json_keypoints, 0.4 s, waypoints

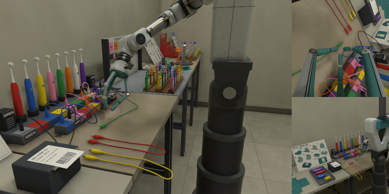R 441 -133 70, 9 61 -79, 92 26 31, 22, tips 0 -17 199, 15 9 199, -15 9 200. Base. Camera 45 644 391, 28 -91 -31, -96 -29 -1
{"arm": {"points": [430.2, -206.2, 164.2, 422.0, -138.3, 63.4, 460.4, -127.5, 76.2], "thumb": [0.0, -17.0, 199.5], "index": [14.7, 9.0, 199.3], "middle": [-15.3, 8.9, 199.8]}, "base": [0.0, 0.0, 0.000]}

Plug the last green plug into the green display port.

{"arm": {"points": [425.5, -159.7, 109.2, 422.7, -91.6, 8.3, 461.7, -83.8, 21.1], "thumb": [0.0, -17.7, 199.2], "index": [14.9, 9.2, 199.7], "middle": [-15.7, 9.4, 199.2]}, "base": [0.0, 0.1, 0.000]}
